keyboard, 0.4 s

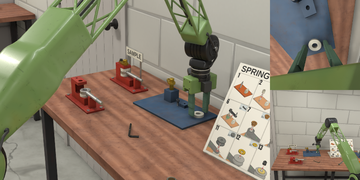R 219 647 1438, 0 100 0, 86 0 51, 50. Base. Camera 666, 0 36 93, 100 0 0

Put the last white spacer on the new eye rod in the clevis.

> f6
